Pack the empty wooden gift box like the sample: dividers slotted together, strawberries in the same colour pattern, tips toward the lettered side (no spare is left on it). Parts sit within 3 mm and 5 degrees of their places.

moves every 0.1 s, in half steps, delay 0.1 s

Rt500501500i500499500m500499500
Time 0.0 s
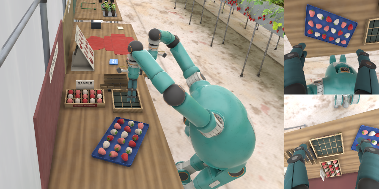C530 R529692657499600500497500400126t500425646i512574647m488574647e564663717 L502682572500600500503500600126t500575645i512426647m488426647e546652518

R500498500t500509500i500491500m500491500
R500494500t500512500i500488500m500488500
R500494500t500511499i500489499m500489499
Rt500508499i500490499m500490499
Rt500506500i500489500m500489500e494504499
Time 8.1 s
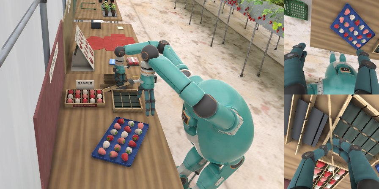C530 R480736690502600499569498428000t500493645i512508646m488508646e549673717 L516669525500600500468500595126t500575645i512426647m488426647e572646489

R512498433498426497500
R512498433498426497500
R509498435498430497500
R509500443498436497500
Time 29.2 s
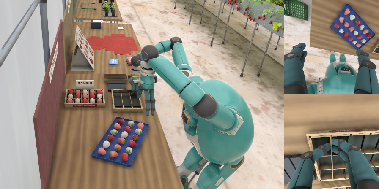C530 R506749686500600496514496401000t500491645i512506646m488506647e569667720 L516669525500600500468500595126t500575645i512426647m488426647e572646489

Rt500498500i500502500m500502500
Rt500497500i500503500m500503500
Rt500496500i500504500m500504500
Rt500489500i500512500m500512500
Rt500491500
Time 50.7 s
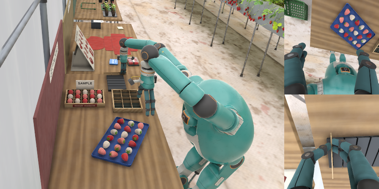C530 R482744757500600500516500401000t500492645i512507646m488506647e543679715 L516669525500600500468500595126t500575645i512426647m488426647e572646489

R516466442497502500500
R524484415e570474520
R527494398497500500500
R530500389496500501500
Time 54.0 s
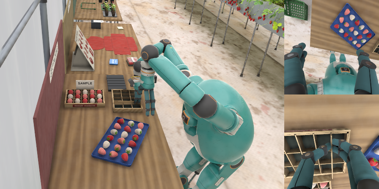C530 R511743652500600493516493401000t500492645i512507646m488506647e552672717 L516669525500600500468500595126t500575645i512426647m488426647e572646489

R501522502
R503526500500498500500
R502522499
R500514500
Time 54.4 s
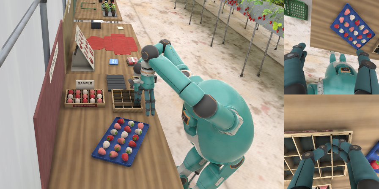C530 R511747652500600493516493402000t500492645i512507646m488506647e551672717 L516669525500600500468500595126t500575645i512426647m488426647e572646489

hold
hold
hold
Rt500508497i500494498m500492497 L509508484500496500500e517496486
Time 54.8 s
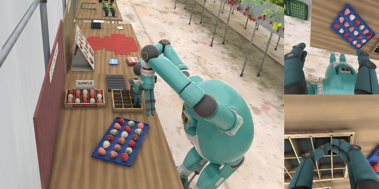C530 R511749652500600493516493402000t500492645i512507646m488506647e551672717 L516669525500600500468500595126t500575645i512426647m488426647e572646489

R500496500t500501500i500499500m500499500 L519518465500490500500e535496470
R500480500t500498500i500501500m500501500 L534526440500484500500e550508450
R500462497t500497499i500503499m500503499 L544536423500480500500e559522437
R500452483500494500500t500497499i500504499m500504499 L549540412500478500500e566528434
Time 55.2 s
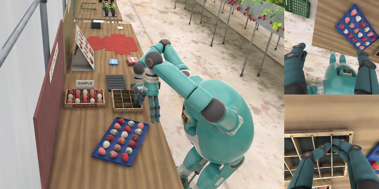C530 R511746652500600493516493402002t500490646i512509647m488508648e551672717 L521674516500600500460500592126t500575645i512426647m488426647e578646483

R498452462500484500500t500492500i500508500m500509500 L552542410502476499500
R497468429503468500500t500485501i500515501m500516500 L556544412502474499500
R497488397503456500500t500484501i500515501m500516500 L558546415500474500500
R497498380503448500500t500489500i500511500 L563546419500474500500
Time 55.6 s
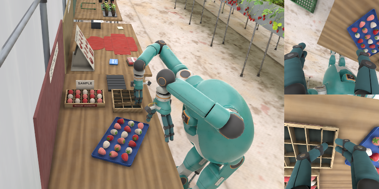C530 R511737641501600494533494406024t500479646i512520647m488519647e544673714 L533683496499600501443499582126t500575645i512426647m488426647e594653469

R498500379503446500500e379528404 L571546423499474498500
R498500379501446502500e393520389 L578546431499474498500
R500500378501446502500e407518384 L579544435500474500500
R500502378501446502500e422516374 L574542441500476500500
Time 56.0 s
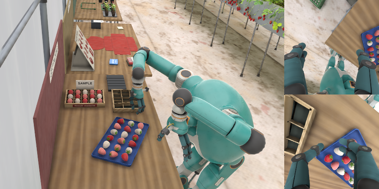C530 R510737614502600497568496427040t500471646i512527647m488527647e517679694 L549693480499600500428499569126t500575645i512426647m488426647e613662461

R500504378501446502500 L568540447502478499500
R499502376501446502500 L551528462500484500500
R498502379500448503500 L532518475499490498500
R498502389500450503500 L515508490
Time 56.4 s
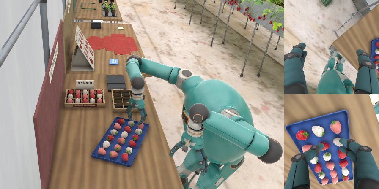C530 R510737587502600500592498460040t500471646i512528646m488528647e503683665 L562701470499600500419499558126t500575645i512426647m488426647e630670459

R498502403500456503500
R501512436500472503500e497504436 L500498500500500500500
R500520468498486501500
R499514488
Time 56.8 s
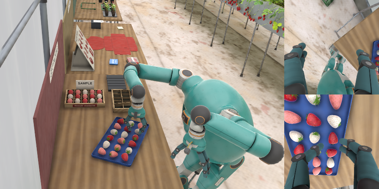C530 R510739569500600501599500486040t500471646i512528646m488528647e500685644 L563701469500600500418500557126t500575645i512426647m488426647e632671459

R499506498
hold
R501500502
R501502502
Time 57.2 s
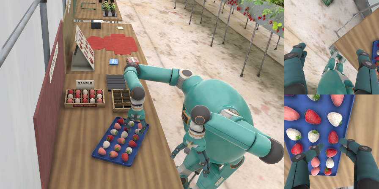C530 R510740569500600500599500488040t500471646i512528646m488528647e500686643 L563701469500600500418500557126t500575645i512426647m488426647e632671459

R502512503500498500500
R505522504500496500500
R505526504500496500500
R502528503
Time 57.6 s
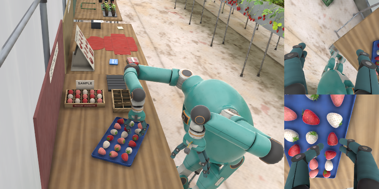C530 R511744569500600500599500489040t500471646i512528646m488528647e500688643 L563701469500600500418500557126t500575645i512426647m488426647e632671459

R501526502
R500520500
R500512500
hold
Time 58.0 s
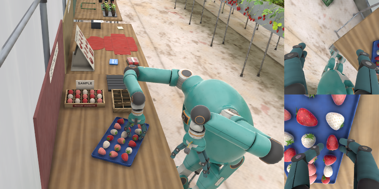C530 R511749569500600500599500490040t500471646i512528646m488528647e499691644 L563701469500600500418500557126t500575645i512426647m488426647e632671459

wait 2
R500500500t500505500i500495500m500494500
R500502500
Rt500505500i500495500m500494500
Rt500505500i500495500m500494500
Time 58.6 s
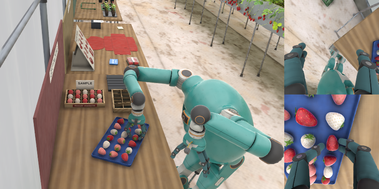C530 R511749569500600500599500490033t500474646i512524646m488524647e499691644 L563701469500600500418500557126t500575645i512426647m488426647e632671459

Rt500505500i500495500m500494500
Rt500500499i500495500m500499499
Rt500502499i500499500m500497499
Rt500504499m500496499
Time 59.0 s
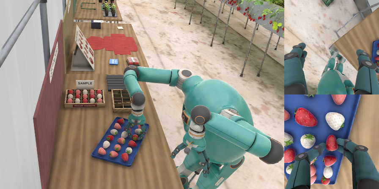C530 R511749569500600500599500490027t500477646i512520647m488521648e499691644 L563701469500600500418500557126t500575645i512426647m488426647e632671459

hold
R500498500i500499499
R500482500
R498462501
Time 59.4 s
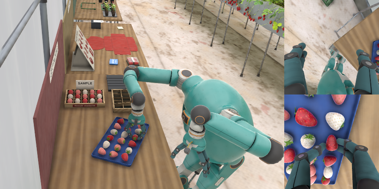C530 R511749570500600500599500490026t500477646i512520647m488521647e499691644 L563701469500600500418500557126t500575645i512426647m488426647e632671459

R494452512500506500500
R488452528500516500500
R479466557500534500500e506474557
R468484586502550499500e510480588
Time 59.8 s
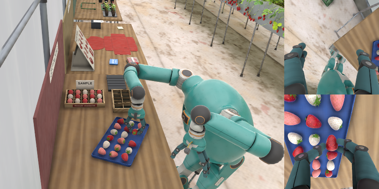C530 R510740572500600500599500484026t500477646i512520646m488521647e500686647 L563701469500600500418500557126t500575645i512426647m488426647e632671459

R460494604502560499500e518488602
R459498609500564500500e527492608
R459498609501564502500e535490605
R460500611503564500500e540490596
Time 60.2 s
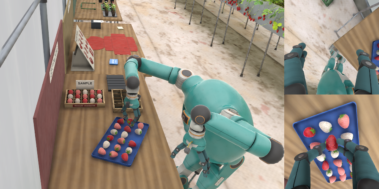C530 R501737593500600499583500445026t500477646i512520646m488521647e504683669 L563701469499600500418499557126t500575645i512426647m488426647e632671459

R458498610502564499500e548488593
R458500610500564500500e554488587
R458498610501564502500
R458498607502562499500
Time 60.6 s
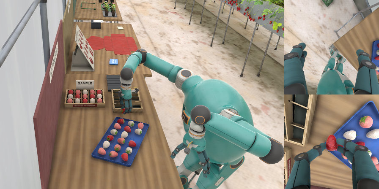C530 R492737618500600499547500412026t500477646i512520646m488521647e514681690 L563701469500600500418499557126t500575645i512426647m488426647e632671459

R463498597502556499500
R470500582501548502500
R479506557501532502500
R487512531500518500500
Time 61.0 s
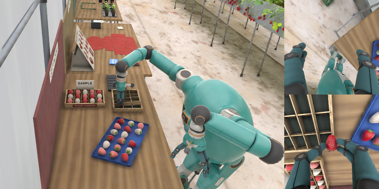C530 R484737639500600500506500400026t500477646i512520646m488521647e525679702 L563701469500600500418499557126t500575645i512426647m488426647e632671459

R495510511
R498504501503502500500
hold
hold
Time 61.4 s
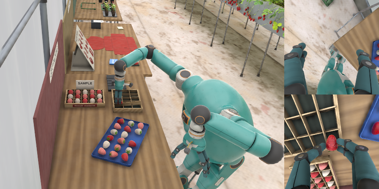C530 R482739643500600500497500400026t500477646i512520646m488521647e526679704 L563701469500600500418500557126t500575645i512426647m488426647e632671459

R500512497
R502524496
R502526496t500502499i500499500
R500522497
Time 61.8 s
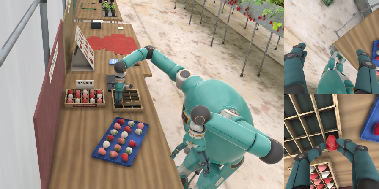C530 R482741643500600501497501400026t500477646i512520646m488521647e526680703 L563701469500600500418500557126t500575645i512426647m488426647e632671459

R500514500
R501504502497500500500t500502500m500497499
R500504500
hold
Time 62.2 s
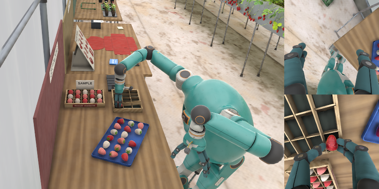C530 R482744642500600500497500400026t500477645i512520646m488521647e526680703 L563701469500600500418500557126t500575645i512426647m488426647e632671459

R502504499500500500500t500499500i500501500m500501500
hold
hold
R500504500t500499500i500501500m500501500
